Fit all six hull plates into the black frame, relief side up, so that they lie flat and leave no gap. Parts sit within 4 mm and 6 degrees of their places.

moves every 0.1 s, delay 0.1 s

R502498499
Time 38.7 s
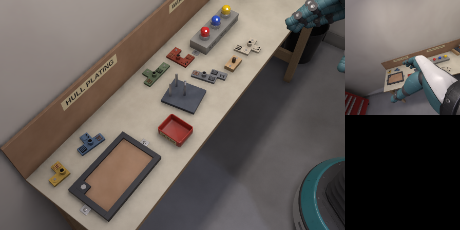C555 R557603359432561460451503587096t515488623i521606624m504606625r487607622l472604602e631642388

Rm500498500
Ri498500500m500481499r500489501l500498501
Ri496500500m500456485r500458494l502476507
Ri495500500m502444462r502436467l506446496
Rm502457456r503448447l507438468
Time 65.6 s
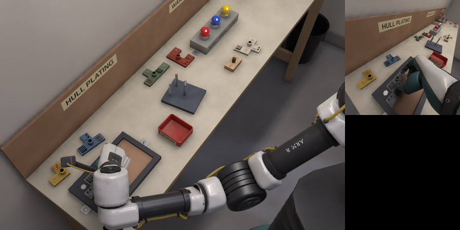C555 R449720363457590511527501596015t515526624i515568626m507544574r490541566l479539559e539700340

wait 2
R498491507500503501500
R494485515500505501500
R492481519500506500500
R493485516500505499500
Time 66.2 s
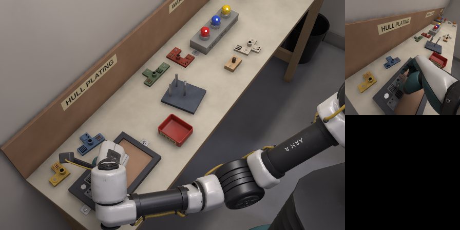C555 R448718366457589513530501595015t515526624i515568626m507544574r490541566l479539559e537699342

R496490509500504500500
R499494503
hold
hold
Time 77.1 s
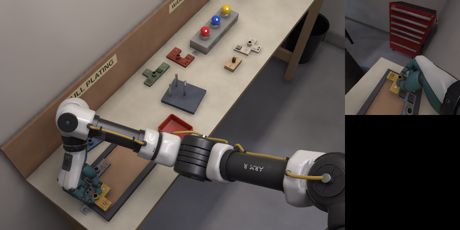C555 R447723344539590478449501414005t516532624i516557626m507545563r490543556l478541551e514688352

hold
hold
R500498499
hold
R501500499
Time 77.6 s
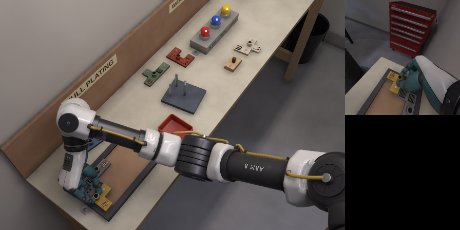C555 R447723344538590478449501414005t516532624i516557626m507545563r490543556l478541551e514688352

R502502499
R502504499
R501504499
R499504498i501491497l500501500
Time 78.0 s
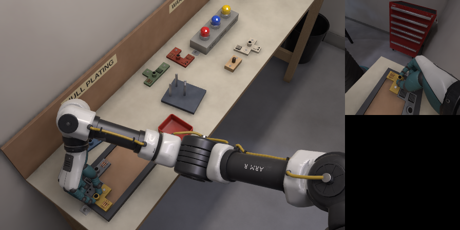C555 R447724345538590478449501414005t516532625i516557626m507545563r490543556l478541551e514688352

R498504497
hold
Rt499512496i501493498
hold
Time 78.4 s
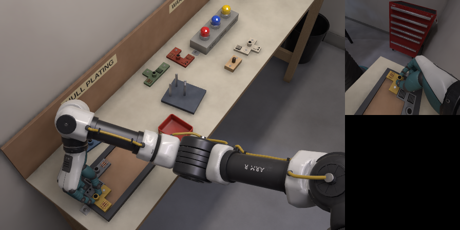C555 R447724344538590478449501414005t518531625i516556625m507545563r490543556l478542551e512687351

R501504499
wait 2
R501501499
R502498499
R502494499
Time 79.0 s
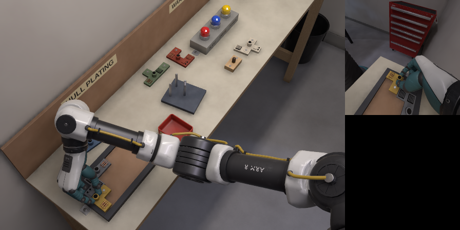C555 R447724344538590478449501414005t517531624i516556625m507545563r490543556l478542551e512687351

R503492500
R503492500
R503495499
hold
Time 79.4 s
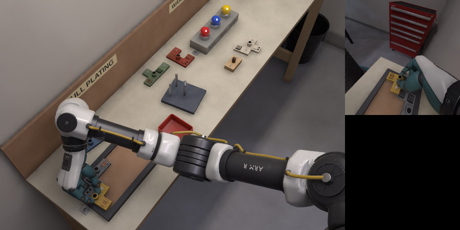C555 R447723345538590478449501414004t516532624i516558626m507545563r490543556l478542551e513688352

hold
Rt501510497
R501498500499501500500t501505499i501495499m500499501r500500501l501499501
R501499500499504501500m500499503r500499502l501499502
R501500501498507501500r500499503
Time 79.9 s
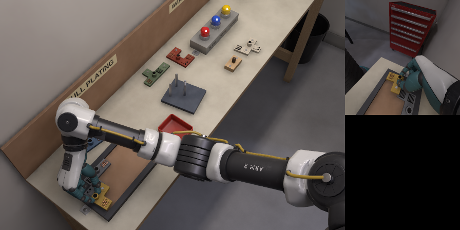C555 R447722344538590478448501414005t516532624i516558626m507545563r490543556l478542551e513688352

R502500501498508501500m500499503l501499502
R502500500498506501500
R502502499
R501503499
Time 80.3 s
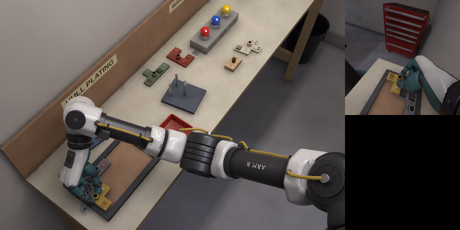C555 R447723345535589472441498419004t516532624i516559626m507544567r490542559l479540554e517690355

R501504499500501500500
R500503499
R500503498t500507498i501494498r500500501
R500502497t500508498i501493497
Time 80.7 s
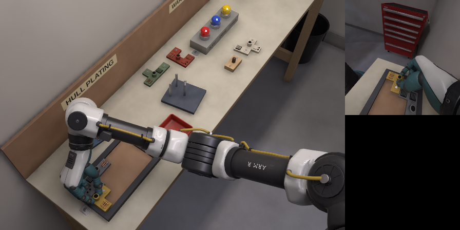C555 R447725345534589471440497420004t516532624i516558626m507544567r490542559l479540554e518690355

Rt500509498m500501499r500500499l500500499
R501502498i501492497m500501498r499501498l500501498
Rt500511497i501491497m500500497r499501497
Rt500512497m500500497
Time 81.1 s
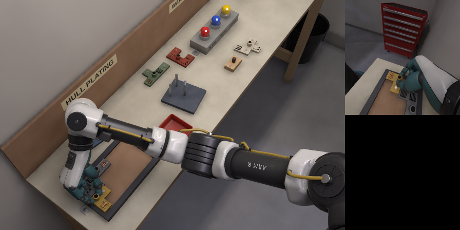C555 R447725345534589471440497420005t517531624i516557625m507544566r490542559l479541553e518690355

Rr500501498l500501499
Rm500501499
Rt500509498i501493498
Rt499503499i500497499r500499500
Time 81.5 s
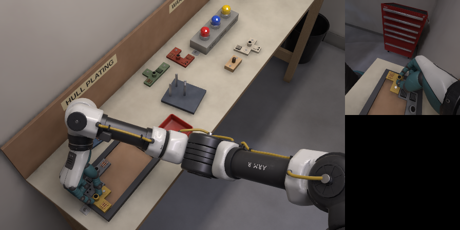C555 R447725345534589471440497420005t517531624i516558626m507545563r490543556l478542551e517690355

Rt500499500i500501500m500499501r500499501l500499501
R501501498t500496500i500503500
R502500499t500495500i499506500
R502497499t499493500i499512500m500501503r500499502l500500502
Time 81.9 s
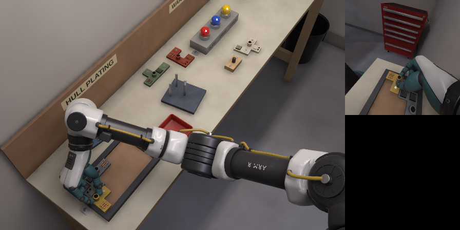C555 R447725344534589471440497420007t517529625i516557625m507544564r490542557l478541552e517690355

R501494500t498493500i498513500m499500504r500497504l501498505
R499486502t497494500i499507500r500499506
R496481505t498498500i499501500m500498505l500500503
R497484504t499503500i500498500m500499504r500501503l500500502
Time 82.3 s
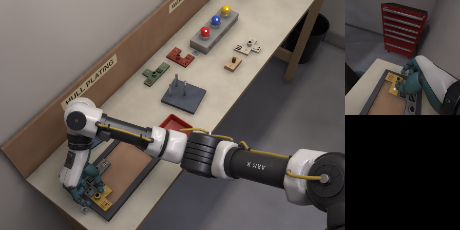C555 R446723345535589471440498420020t515522624i515570625m506544568r490540561l478539556e517690355

Rt500504500m500499504r500500502
Rr500500502l501499502
Rm500500502r500500502
Rt500501500m500501502
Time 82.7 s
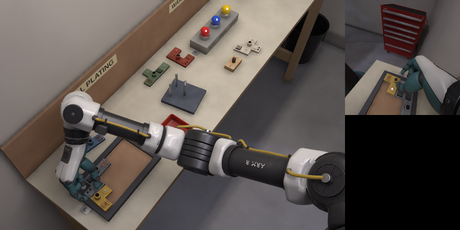C555 R445720346535589471440498420015t515525624i515569625m506542572r490540565l479539559e516687355

R502498500500502500500
R503497501499506500500
R505495504499512501500
R507494506498519502500
R509493508497523502500
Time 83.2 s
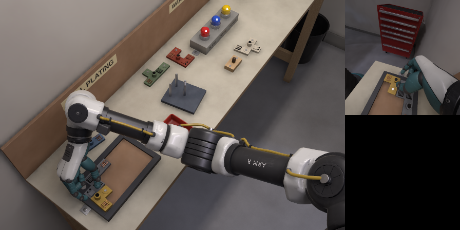C555 R446719347532589468434497425015t515525624i515568625m506543574r490541566l479539559e519689358

R509493507496525502500
R509492506496525502500
R508492505497524502500
R507493504498520502500
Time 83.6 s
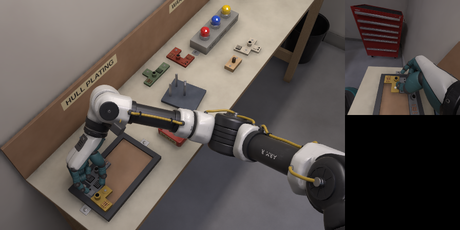C555 R448717350518588457414492449015t515526624i515568625m506543574r490541566l479539559e537691371

R505495502498515502500
R503497501499509502500
hold
hold
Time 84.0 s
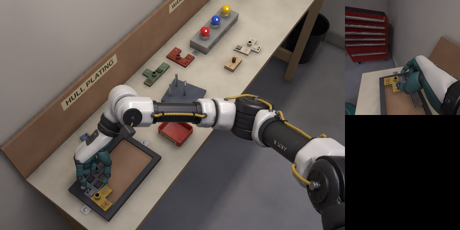C555 R449716351506588452406489469015t515526624i515568625m506543574r490541566l479539559e549686380

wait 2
R501498499
R501503495
R501511487
R501518484
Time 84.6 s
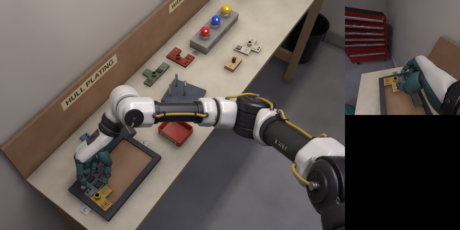C555 R449716351505588452405489469015t515526624i515568625m506543574r490541566l479539559e549686380

R500520487
R500515493500500500500
R500508497
hold
